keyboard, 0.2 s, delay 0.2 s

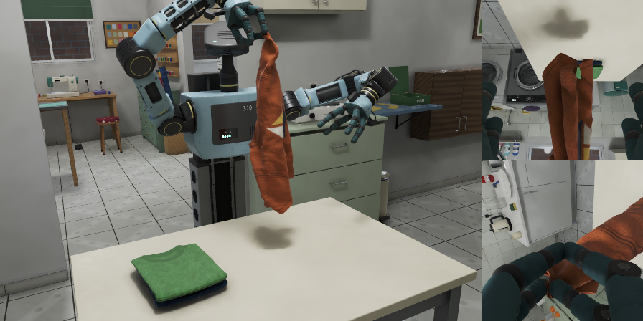R 38 -22 1060, 44 64 -63, -22 75 62, 0, tips 19 -3 131, 19 7 132, -19 -5 128, -19 -20 129. L 284 257 1189, -70 64 -33, 42 0 -91, 112, tips 19 66 131, 19 -66 131, -19 -66 131, -19 66 131. Base. Camera 548, -1 27 96, 100 4 0

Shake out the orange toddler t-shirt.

-
